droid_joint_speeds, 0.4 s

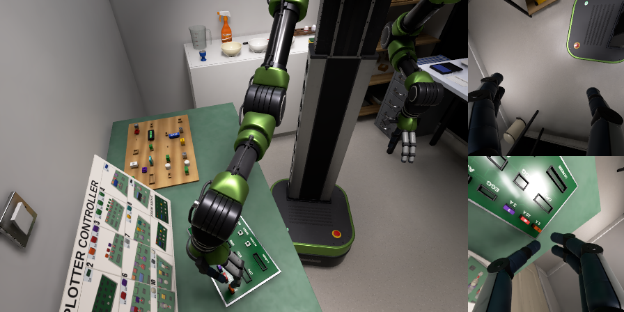R joints 12 44 49 -19 -86 -95, 719 -344 947, 12 33 -94, 7 94 34, 16, tips 0 -17 146, 12 16 147, -12 15 147. L joints 1 -52 138 0 -105 -1, 164 221 893, 37 0 -93, -93 0 -37, 126, tips 0 75 145, 12 -74 147, -12 -74 147. Torso joints 705. Base. Camera 970 -267 1594, -71 -12 -69, -13 99 -4

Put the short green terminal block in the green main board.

[0.26, -0.47, 0.85, -0.01, -0.25, -0.34, 0.84, 0.000, 0.000, 0.000, 0.000, 0.000, 0.000, 0.000, 0.000, 0.000, 0.00, 0.00, 0.00, 0.00, 0.00, 0.00, 0.00, 0.000, 0.000, 0.000, 0.000, 0.000, 0.000, 0.000, 0.000, 0.000, 0.000, 0.000, 0.000, 0.000]
